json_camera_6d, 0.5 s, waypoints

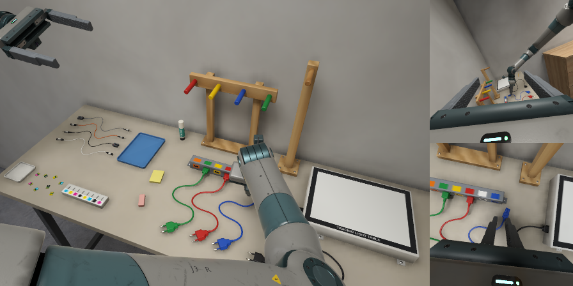R 121 152 912, 11 44 89, 95 22 -22, 23. L -345 -239 718, 93 29 -21, -36 80 -49, 128. Camera 1571, 0 -74 -67
{"right": {"position": [0.121, 0.152, 0.912], "rotation": [0.292, -0.873, 0.390, 0.950, 0.217, -0.225], "gripper": 0.023}, "left": {"position": [-0.345, -0.239, 0.718], "rotation": [-0.026, -0.530, -0.848, -0.358, 0.797, -0.487], "gripper": 0.128}}

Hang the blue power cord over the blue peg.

{"right": {"position": [0.014, 0.171, 0.880], "rotation": [-0.063, -0.882, 0.466, 0.997, -0.041, 0.059], "gripper": 0.020}, "left": {"position": [-0.346, -0.239, 0.718], "rotation": [-0.026, -0.529, -0.848, -0.357, 0.797, -0.487], "gripper": 0.128}}
